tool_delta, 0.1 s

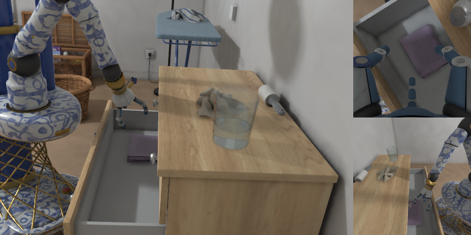R -150 608 1369, 25 86 44, 55 25 -80, 106, tips 0 -61 147, 53 30 147, -53 30 147. Camera 781, 3 41 91, 100 -7 0

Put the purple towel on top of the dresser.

R497502505498498499501t500500500i501500500m499500500
